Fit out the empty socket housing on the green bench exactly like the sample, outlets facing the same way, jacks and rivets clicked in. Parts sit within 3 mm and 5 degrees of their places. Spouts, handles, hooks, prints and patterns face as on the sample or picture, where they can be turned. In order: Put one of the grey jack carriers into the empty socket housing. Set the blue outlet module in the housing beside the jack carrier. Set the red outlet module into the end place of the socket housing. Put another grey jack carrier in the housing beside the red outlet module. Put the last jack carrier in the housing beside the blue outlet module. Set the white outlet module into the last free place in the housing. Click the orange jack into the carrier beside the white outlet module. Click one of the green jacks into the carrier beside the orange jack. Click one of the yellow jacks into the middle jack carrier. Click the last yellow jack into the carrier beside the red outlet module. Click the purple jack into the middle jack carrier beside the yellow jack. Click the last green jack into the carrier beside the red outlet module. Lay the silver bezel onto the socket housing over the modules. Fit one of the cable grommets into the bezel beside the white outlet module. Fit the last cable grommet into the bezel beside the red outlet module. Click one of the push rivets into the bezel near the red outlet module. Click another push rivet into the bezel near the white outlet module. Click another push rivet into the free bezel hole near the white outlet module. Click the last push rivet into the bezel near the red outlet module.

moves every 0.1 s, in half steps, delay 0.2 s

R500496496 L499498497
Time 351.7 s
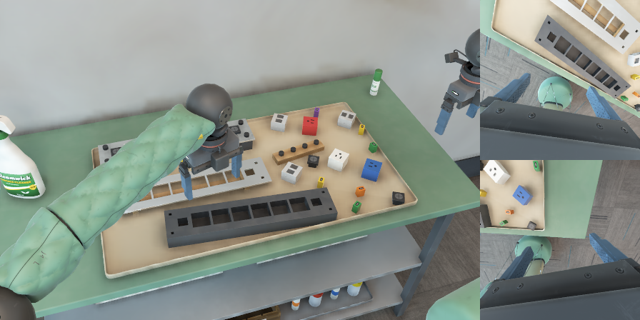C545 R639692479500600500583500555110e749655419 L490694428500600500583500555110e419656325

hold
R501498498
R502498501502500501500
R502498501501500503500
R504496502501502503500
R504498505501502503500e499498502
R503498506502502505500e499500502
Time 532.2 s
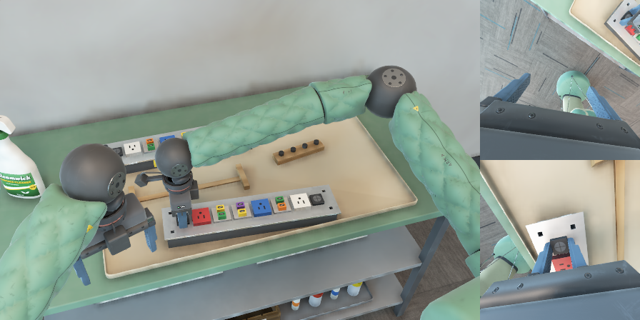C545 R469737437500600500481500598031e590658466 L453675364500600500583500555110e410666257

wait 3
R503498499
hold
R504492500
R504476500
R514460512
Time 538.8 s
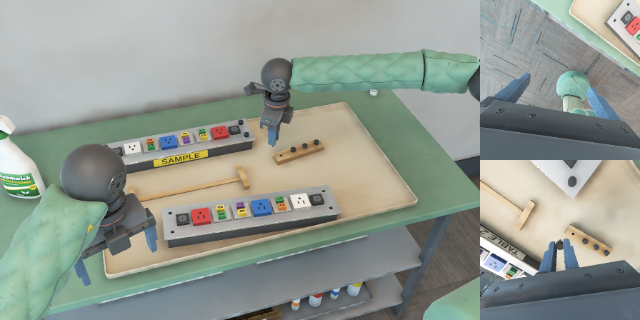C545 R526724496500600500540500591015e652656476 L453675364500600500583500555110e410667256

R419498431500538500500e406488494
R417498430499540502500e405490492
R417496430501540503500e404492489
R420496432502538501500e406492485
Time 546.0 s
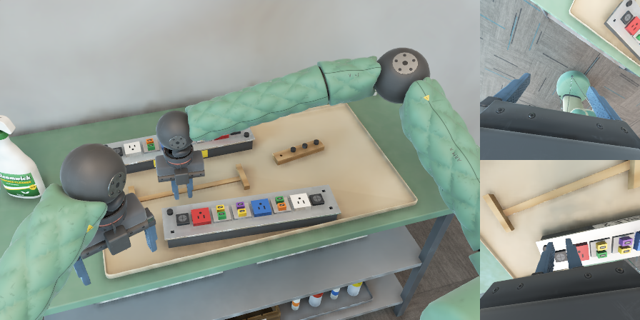C545 R471728452500600500598500520023e595644463 L453675364500600500583500555110e410666257

R588498566e573514524
R588498566e574514522
R588498566e573514520
R589496566e574516518
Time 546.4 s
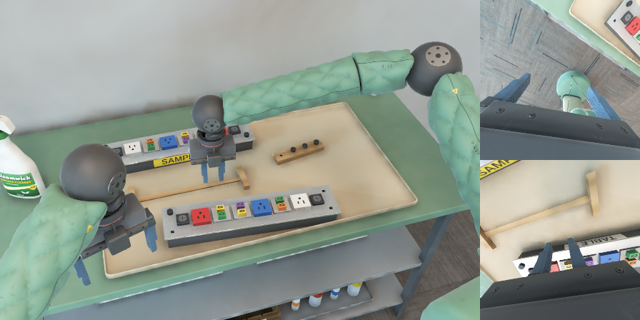C545 R490728466500600500598500520031e614644469 L453675364500600500583500555110e410666256

R591498567e576518514
R589498566e571518512
R588496566e570518509
R588496566e568518508
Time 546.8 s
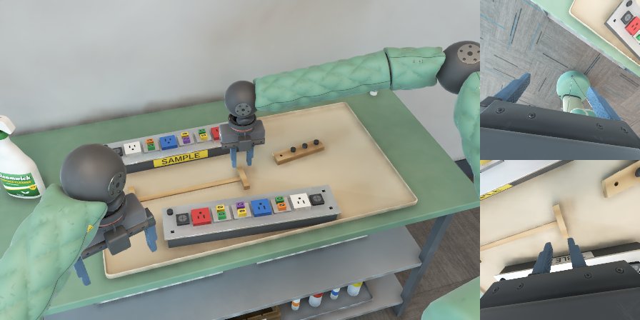C545 R508728480500600500598500520031e632646472 L453675364500600500583500555110e410666256

R589498564e567520505
R588500566e563520504
R586504565e560522502
R580510559e551524502
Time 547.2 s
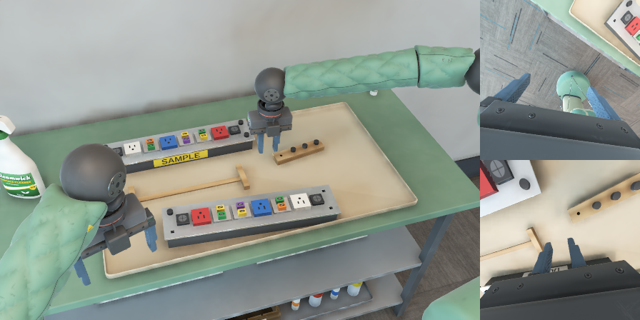C545 R526728494500600500598500520031e650649473 L453675364500600500583500555110e410666256

R560524545e534526504
R543534531
R520532513
R507524504
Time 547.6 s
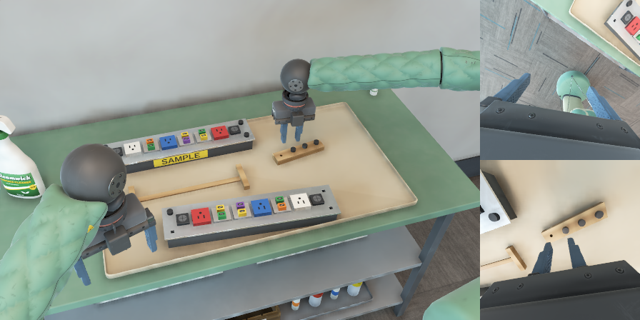C545 R542731506500600500598500520031e663653473 L453675364500600500583500555110e410667256

R503512499
R501502498
hold
hold
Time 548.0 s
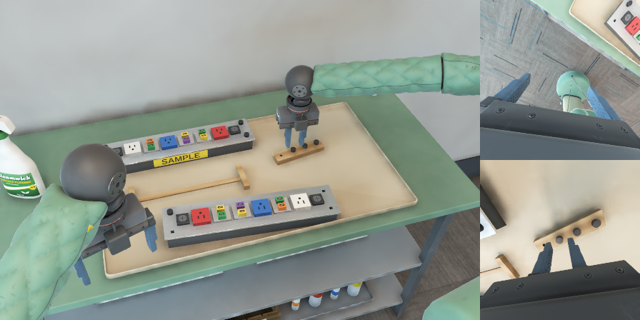C545 R545737508500600500598500520031e664656474 L453675365500600500583500555110e410667256

R503498499
hold
hold
hold
R501498498
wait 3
R501508498
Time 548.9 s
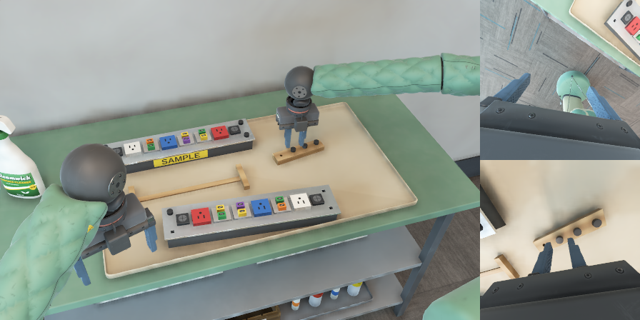C545 R545737508500600500598500520031e664656474 L453675364500600500583500555110e410667256

R499520497
R501524498
R503520499
R503512499
hold
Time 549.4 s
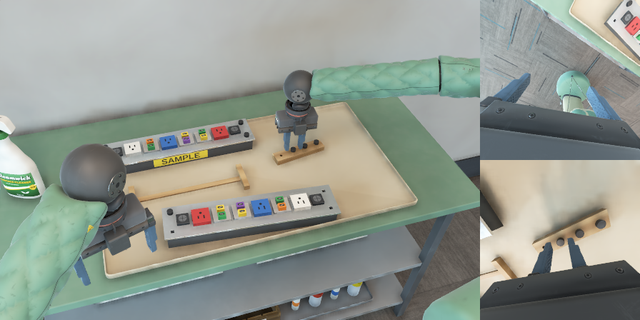C545 R544741508500600500598500520031e663657475 L453675364500600500583500555110e410667256

hold
R503498499502500501470
hold
hold
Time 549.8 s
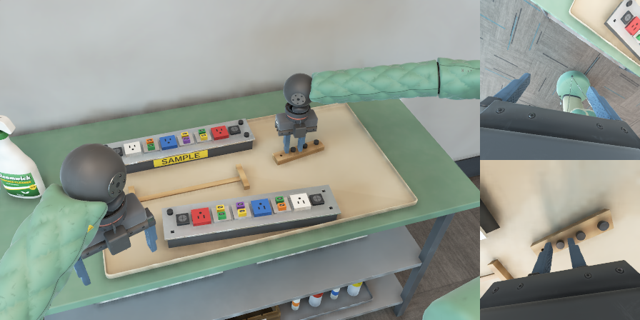C545 R544743508500600500598500520031e663658475 L453675364500600500583500555110e410667256

hold
hold
hold
hold
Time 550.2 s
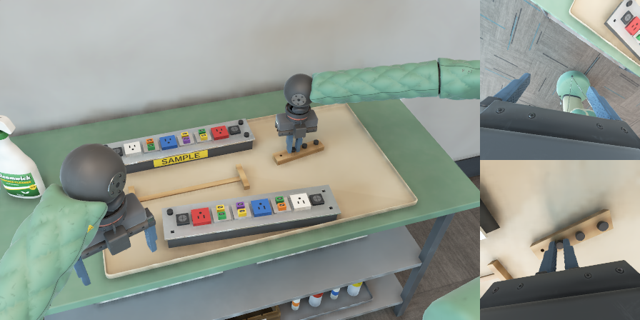C545 R544743508500600500598500520014e664658475 L453675364500600500583500555110e410667256

hold
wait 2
R500494500e486498502
R500480500e487494500
R503462499e492490498
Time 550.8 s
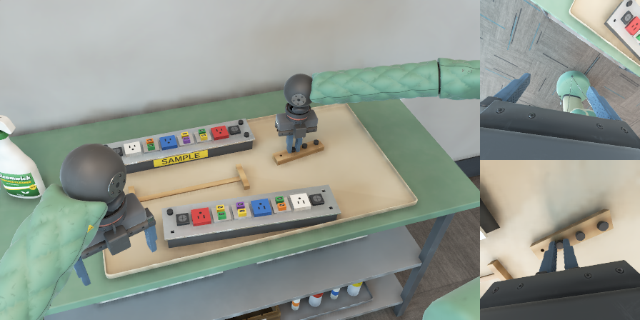C545 R544743508500600500598500520014e664658475 L453675364500600500583500555110e410667256

R506436492e498482495
R510418480e503472490
R517422455e515472488
R525442425e527478487
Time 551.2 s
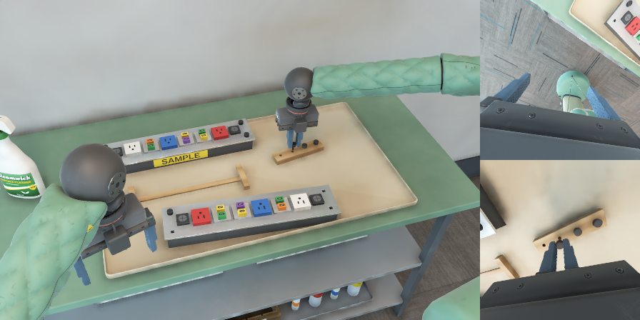C545 R544736508500600500598500520014e664655474 L453675365500600500583500555110e410667256

R532466406e536486487
R537488398e535494489
R537500398e532498490
R536500395e530498491
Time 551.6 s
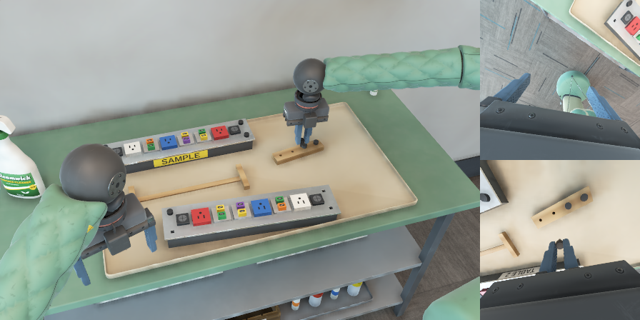C545 R549723494500600501598500520014e672649470 L453675364500600500583500555110e410667256

R536500395e530498491
R537498393e525496490
R536502399e520498492
R534508403e516500495
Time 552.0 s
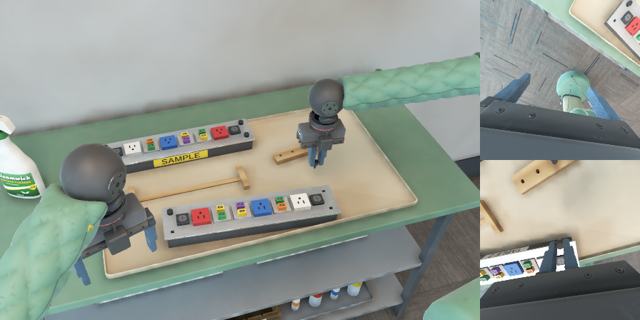C545 R556723472500600501598500520014e681647467 L453675365500600500583500555110e410667256

R527520422e507506499
R519530445e498510504
R511530470e494512508
R506524488e491512509
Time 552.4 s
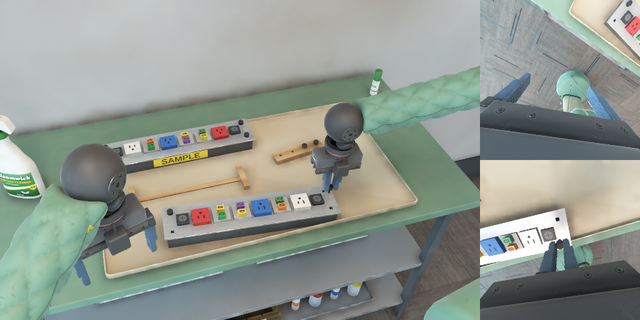C545 R563725452500600501598500520014e686647465 L453675364500600500583500555110e410667256

R504514497e492508507
R503508499
hold
hold
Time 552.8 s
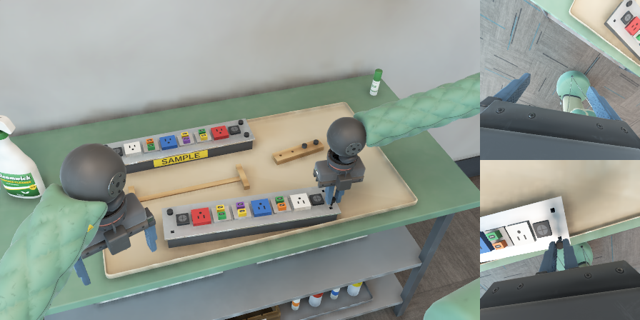C545 R564731448500600500598500520014e686648465 L453675365500600500583500555110e410667256

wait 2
R503500499
R502502496
R502506496
R503508499
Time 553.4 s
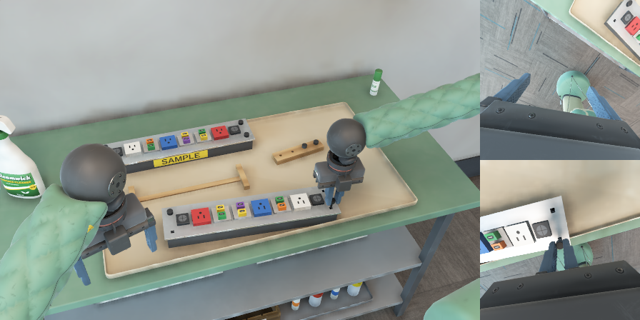C545 R564732448500600500598500520014e686649465 L453675364500600500583500555110e410667256

R503510499
R503510499
R503510499
R503510499
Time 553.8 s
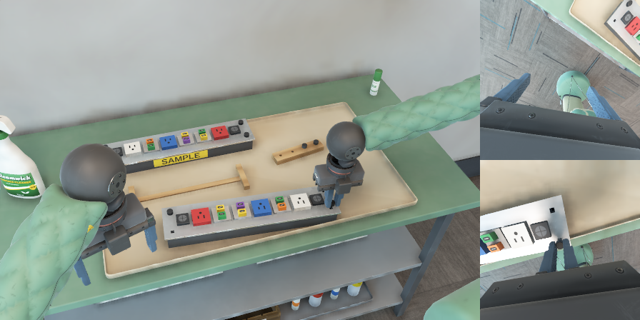C545 R564734448500600500598500520014e685649466 L453675364500600500583500555110e410667256

R503510499
R503510499
R503510499
R503510499
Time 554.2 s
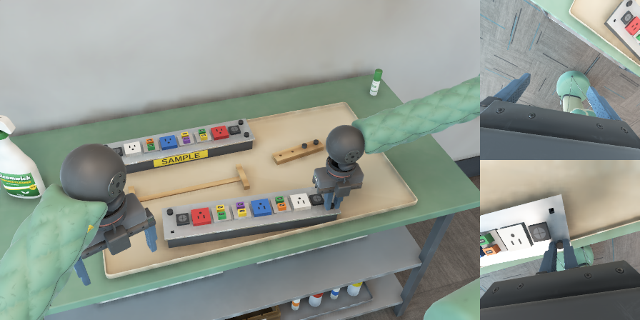C545 R564736448500600500598500520014e685651467 L453675364500600500583500555110e410667256

R503514499
R503518499
R503520499
R503520499
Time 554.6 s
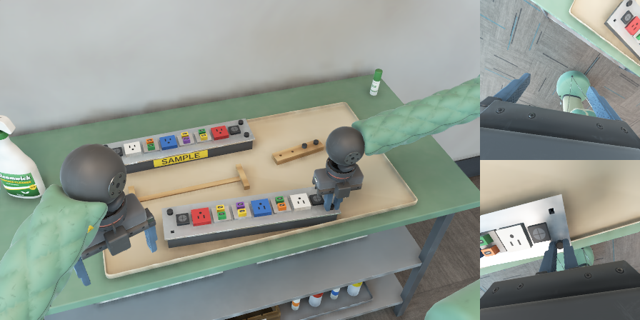C545 R564737448500600501598500520014e685651467 L453675364500600500583500555110e410667256

R503516499
R503510499
R503506499e492498503
R503502499
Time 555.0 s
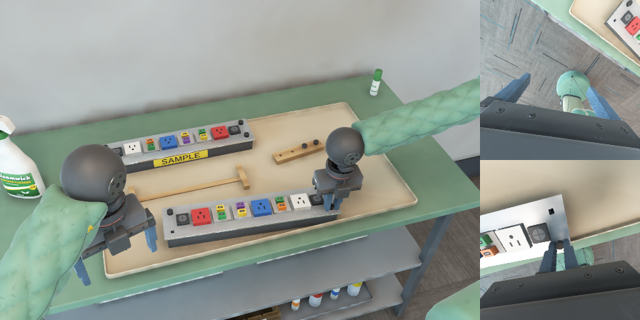C545 R564738448500600500598500520015e685652467 L453675364500600500583500555110e410667256

R503498499
hold
hold
R503498499500500500510
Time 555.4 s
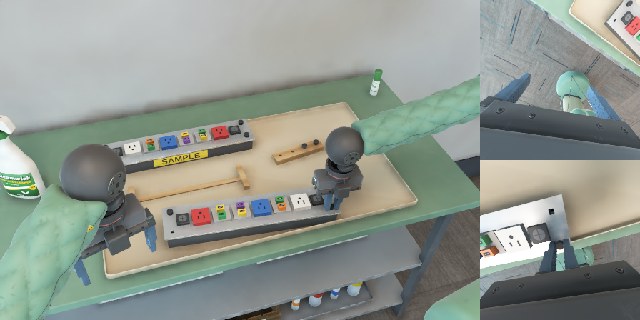C545 R564738448500600500598500520015e685651467 L453675365500600500583500555110e410667256

R503498499500500500508
hold
hold
hold
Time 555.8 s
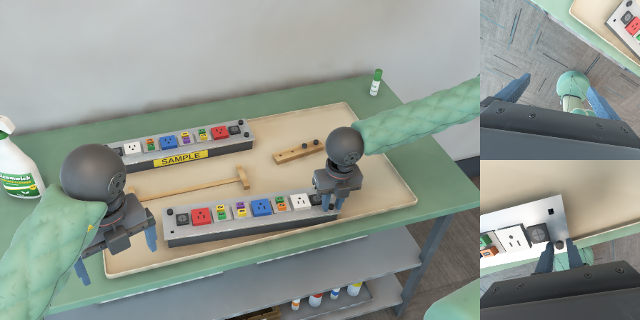C545 R564738448500600500598500520025e685651467 L453675364500600500583500555110e410667256

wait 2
R501496498
R501486498
R502472501
R502460519
R502456548
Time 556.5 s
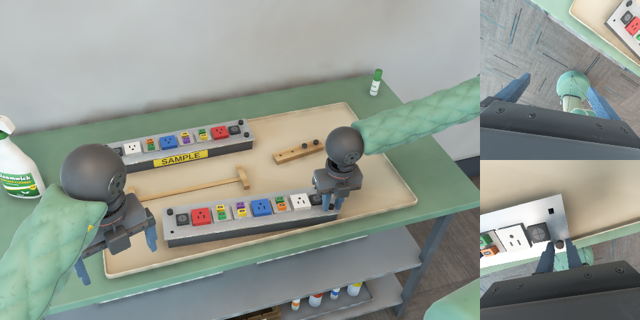C545 R564737448500600500598500520023e685650467 L453675364500600500583500555110e410667256

R502466575e510502498
R501482595e504506502
R500494604500500500508e495512506
R500498606e490516511
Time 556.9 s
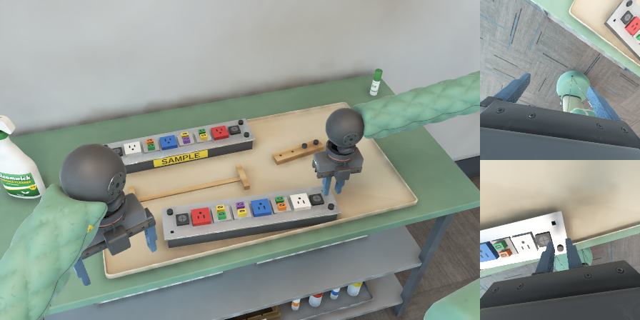C545 R564729457500600500598500520023e688650465 L453675364500600500583500555110e410667256

R501498606e486514511
R500498604e480510512
R500498606e475512514
R500498606e470510514
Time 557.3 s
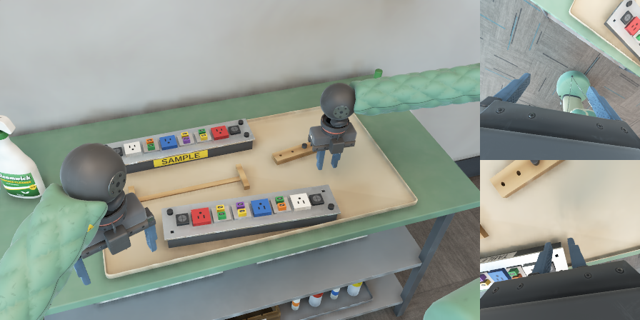C545 R563728480500600500598500520031e687652466 L453675365500600500583500555110e410667256

R501502602e468512515
R500506601e464514517
R499516585e464516517
R500530561e467518517
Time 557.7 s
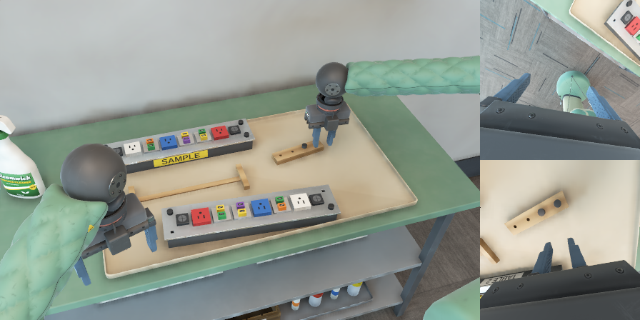C545 R563729502500600499598500520031e684654468 L453675365500600500583500555110e410667256

R502534535
R502528514
R502518501
R501508498
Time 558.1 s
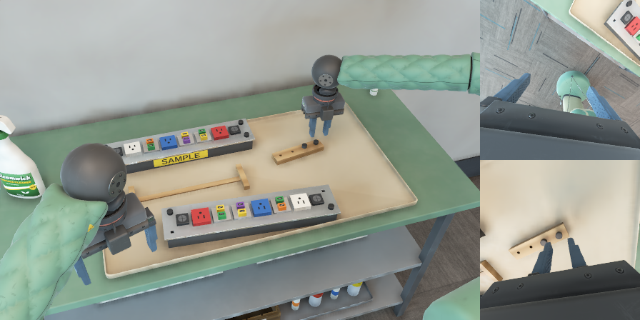C545 R563734516500600500598500520031e679657471 L453675365500600500583500555110e410667256

hold
hold
hold
R501510498
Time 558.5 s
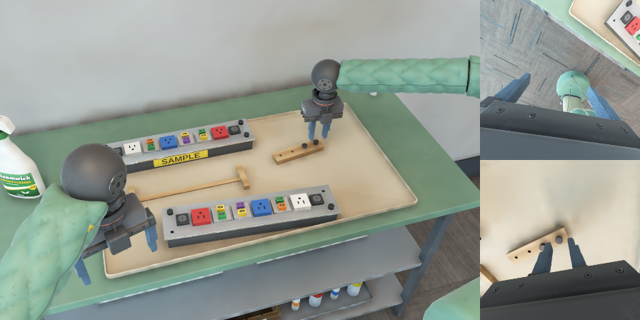C545 R563737516500600500598500520031e679658471 L453675364500600500583500555110e410667256

R498520499
R498524499
R499518497
R501510498
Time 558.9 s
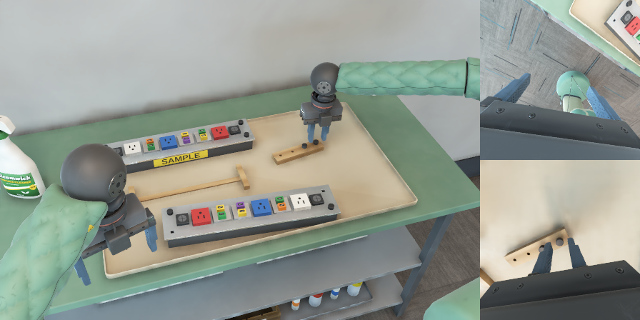C545 R562740517500600500598500520031e679659472 L453675364500600500583500555110e410667256

R503504499
hold
hold
R501496498500500500470
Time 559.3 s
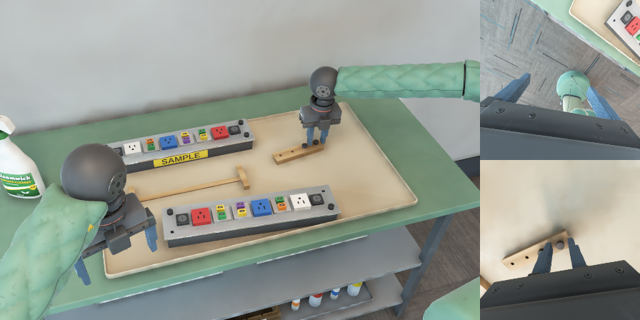C545 R562743516500600500598500520031e678661472 L453675365500600500583500555110e410667256

hold
hold
hold
hold
hold
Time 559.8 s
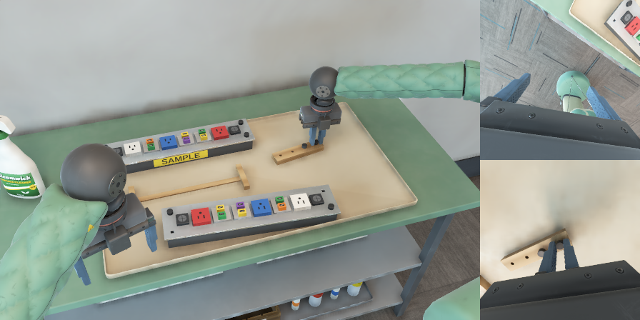C545 R562743516500600500598500520015e678661472 L453675365500600500583500555110e410667256

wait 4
R501496498
R501482498e488492501
R502460496e489484499
R502432492e496478495
R502418479e499476493
R502424449e506474489
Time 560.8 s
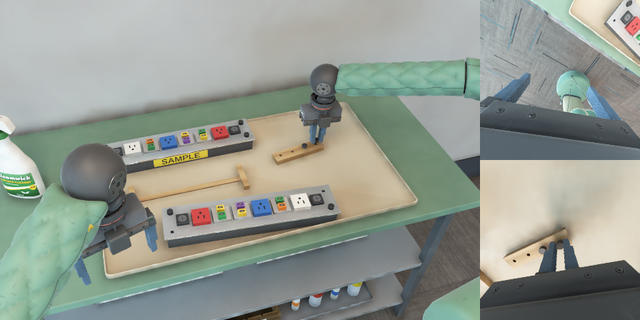C545 R562739516500600500598500520015e679658471 L453675365500600500583500555110e410667256

R499440419e511476488
R499468398e512482490
R498488391e508488493
R498498386e505492496
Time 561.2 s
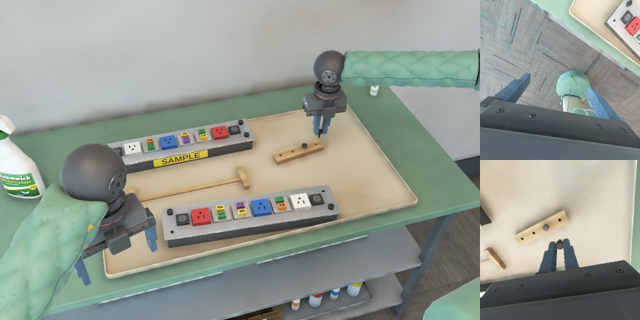C545 R562724506500600501598500520015e682653468 L453675364500600500583500555110e410667256

R500500387e502494496
R499502389e496492498
R499508394e493492501
R498518411e491498504
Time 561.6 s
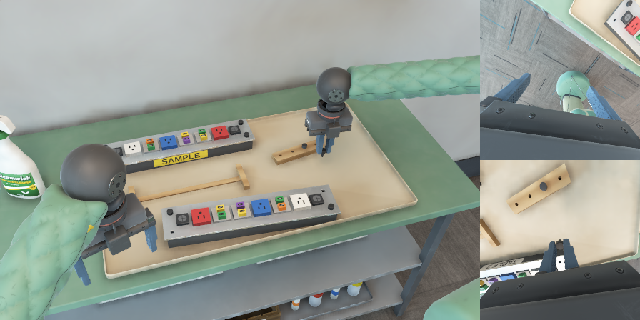C545 R561723483500600501598500520015e686650466 L453675364500600500583500555110e410667256

R501528437e486504506
R500532464
R501526485
R502516496
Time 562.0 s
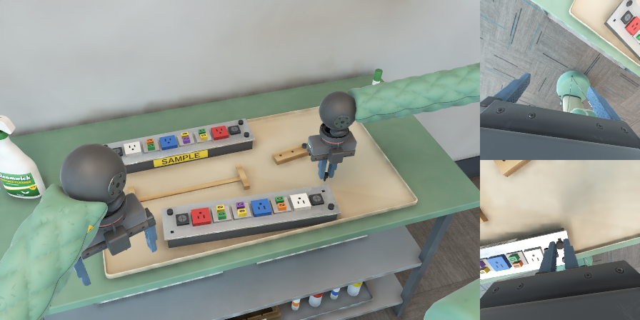C545 R561727465500600501598500520015e685649466 L453675364500600500583500555110e410667256

R503506499
hold
R503498499
hold
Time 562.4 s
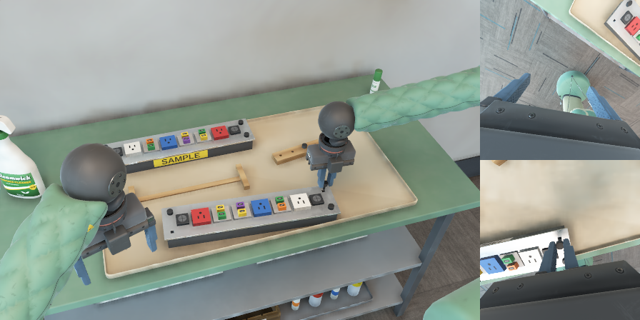C545 R561731463500600500598500520015e685650466 L453675365500600500583500555110e410667256

hold
R503500499
R503502499
R503504499
R503506499
R503508499
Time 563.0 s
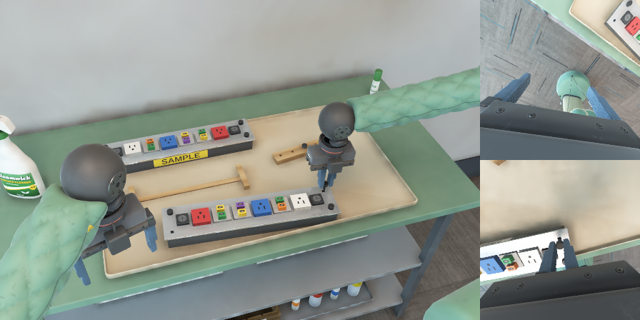C545 R561732463500600500598500520015e685650467 L453675364500600500583500555110e410667256

R503510499
R501510498
R503510499
R502508501
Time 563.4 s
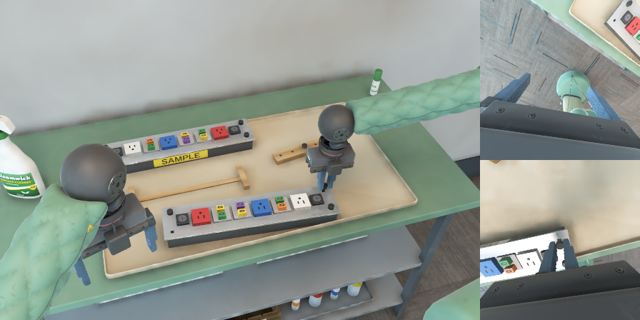C545 R561734463500600500598500520015e684651467 L453675364500600500583500555110e410667256

R502508501
R503510499
R503510499
R503510499
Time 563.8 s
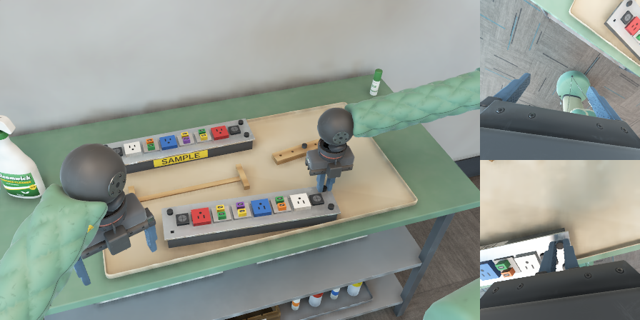C545 R561736463500600500598500520015e684652468 L453675364500600500583500555110e410667256

R503516499
R503520499e487504507
R503522499
hold
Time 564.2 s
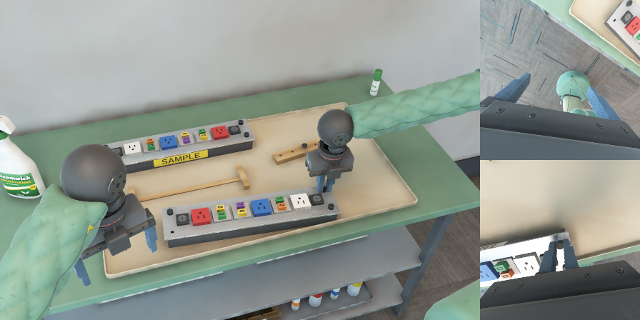C545 R561737463500600501598500520015e684653468 L453675364500600500583500555110e410667256

R503516499
R503510499
R503504499
R503500499
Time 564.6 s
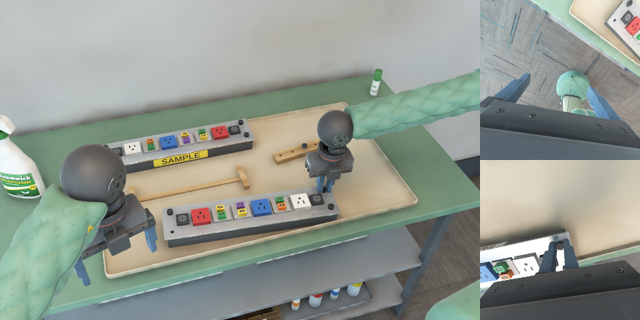C545 R561738463500600500598500520015e683652468 L453675364500600500583500555110e410666256

R503498499
hold
hold
R503498499500500500510
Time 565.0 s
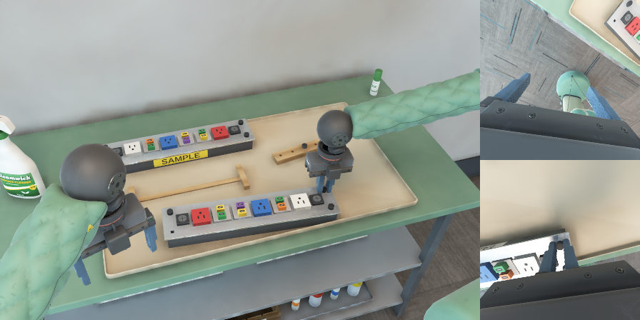C545 R561738463500600500598500520015e684652468 L453675365500600500583500555110e410667256

R503498499500500500508
hold
hold
hold
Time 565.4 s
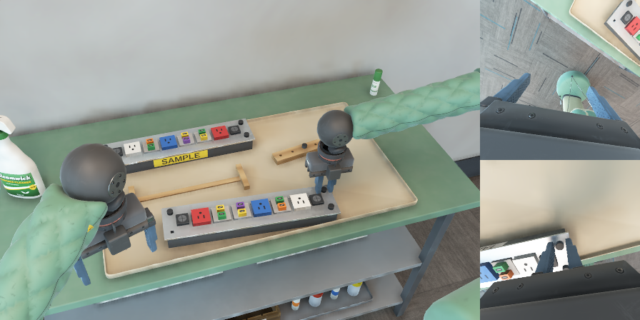C545 R561738463500600500598500520023e684652468 L453675364500600500583500555110e410666256

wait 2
R503496499
R502488501
R502474501
R500462513
R495456545e492490498
R490464576e485494503
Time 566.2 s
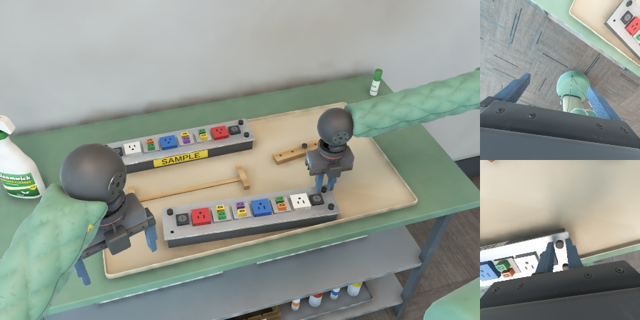C545 R561735463500600500598500520023e684652467 L453675365500600500583500555110e410666256

R487478599e478502509
R486492605500500500507e470508514
R486498610e465512516
R487500608e460512517
